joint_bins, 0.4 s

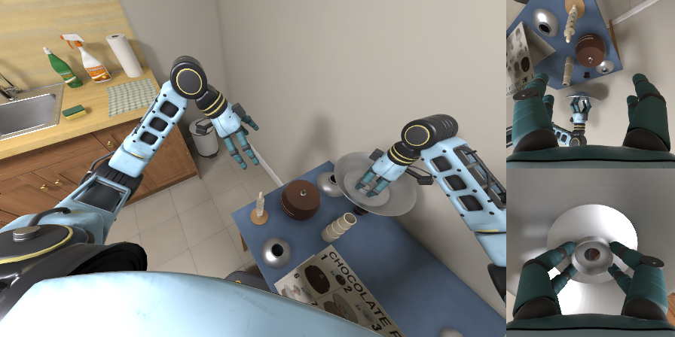R joints 47 46 -41 98 64 -106 -115, 496 -270 1033, 1 2 -100, -86 50 0, 45, tips 19 -28 130, 19 33 131, -19 33 131, -19 -28 131. L joints 44 38 -26 116 80 -100 -111, 454 116 1152, 13 -51 -85, 97 24 0, 112, tips 19 66 131, 19 -66 131, -19 -66 131, -19 66 131. Torso joints 810. Base. Camera 126 18 1501, 57 15 -80, 26 -97 0

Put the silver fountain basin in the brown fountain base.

138 92 90 111 114 148 156 68 128 128 128 128 128 128 128 128 128 128 128 128 128 128 128 128 128 128 128 255 128 128 128 128 128 128 128 128 128 128 128 128 128 128 128 128
